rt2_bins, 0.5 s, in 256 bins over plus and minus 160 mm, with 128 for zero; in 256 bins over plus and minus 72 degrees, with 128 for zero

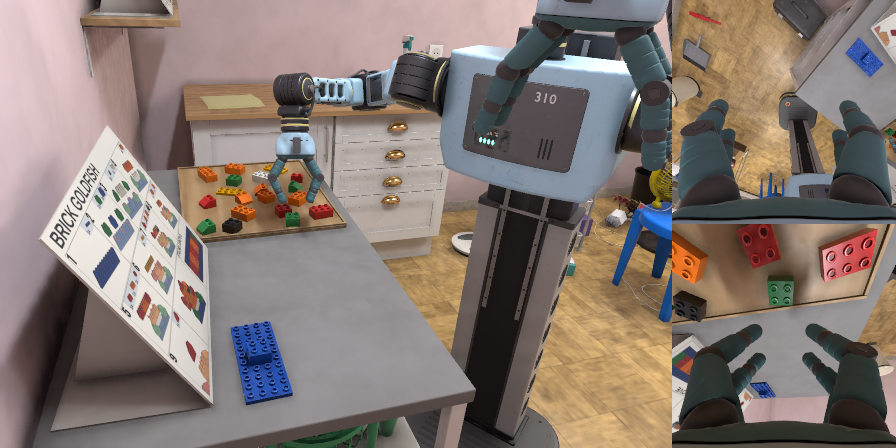R 266 -390 90, 22 22 -95, -72 70 -1, 44, tips 18 -30 131, 19 30 131, -19 30 131, -19 -30 131. L 558 164 406, 0 0 -100, 0 -100 0, 112, tips 19 66 131, 19 -66 131, -19 -66 131, -19 66 131. Base. Camera 997 248 511, -72 -52 -45, -60 80 4

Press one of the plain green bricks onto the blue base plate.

0 117 120 120 128 128 127 155 128 128 128 128 128 128 128 128 128 128 128 128 128 128 128 128 128 128 0 128 128 128 128 128 128 128 128 128 128 128 128 128 128 128
